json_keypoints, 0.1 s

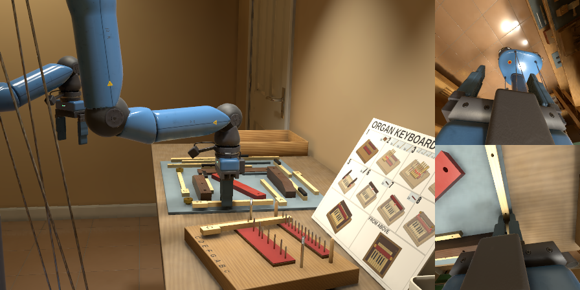R 395 -352 881, 1 -1 -100, -72 -70 0, 11. L 345 216 982, 0 0 -100, 0 -100 0, 94. Base. Camera -622 -1035 1300, 80 56 -21, 58 -82 2
{"right": {"points": [394.7, -351.3, 1001.1, 406.6, -341.0, 881.1, 384.0, -362.8, 881.1]}, "left": {"points": [344.8, 215.6, 1101.9, 344.7, 158.6, 981.9, 344.7, 272.6, 981.9]}, "base": [0.0, 0.0, 0.000]}

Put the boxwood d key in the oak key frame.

{"right": {"points": [391.7, -354.4, 1036.8, 398.4, -347.7, 916.8, 384.2, -361.7, 916.8]}, "left": {"points": [344.7, 215.7, 1101.9, 344.7, 158.7, 981.9, 344.7, 272.7, 981.9]}, "base": [0.1, 0.1, 0.000]}
